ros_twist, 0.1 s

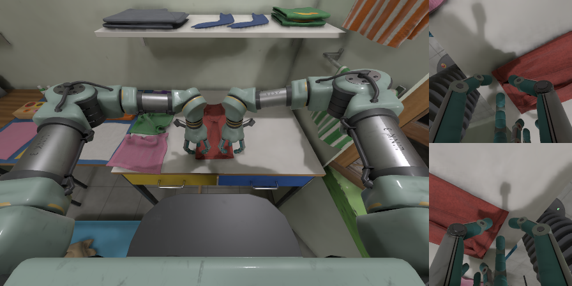R 492 -71 812, 0 0 -100, -100 3 0, 34, tips 0 -25 146, 21 13 147, -22 12 147. L 488 72 811, 0 0 -100, 100 3 0, 34, tips 0 25 147, 22 -13 146, -21 -12 146. Base. Head 0 50. Camera 104 0 1315, 64 0 -77, 0 -100 0

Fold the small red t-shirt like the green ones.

right_twist: {linear: {x: 0.004, y: -0.003, z: 0.004}, angular: {x: -0.01, y: 0.03, z: 0.04}}
right_gripper: {position: 0.034}
right_thumb: {thumb_x: 0.000, thumb_y: 0.000, thumb_z: 0.000}
right_index: {index_x: 0.000, index_y: 0.000, index_z: 0.000}
right_middle: {middle_x: 0.000, middle_y: 0.000, middle_z: 0.000}
left_twist: {linear: {x: 0.000, y: 0.000, z: 0.000}, angular: {x: 0.00, y: 0.00, z: 0.00}}
left_gripper: {position: 0.034}
left_thumb: {thumb_x: 0.000, thumb_y: 0.000, thumb_z: 0.000}
left_index: {index_x: 0.000, index_y: 0.000, index_z: 0.000}
left_middle: {middle_x: 0.000, middle_y: 0.000, middle_z: 0.000}
cmd_vel: {linear: {x: 0.000, y: 0.000}, angular: {z: 0.00}}
head: {pan: 0.00, tilt: 0.00}
